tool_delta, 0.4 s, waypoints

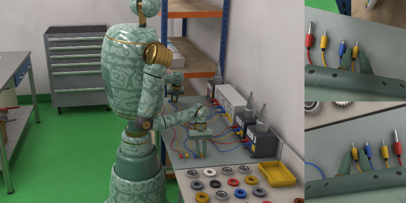R 241 893 1429, 4 93 -37, -99 -1 -14, 22. L 147 893 2120, -5 93 37, 99 1 11, 22. Base. Camera 908, 0 39 92, 100 0 0

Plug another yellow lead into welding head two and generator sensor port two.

R498500502500501500478 L500500501500500500478 B500500500
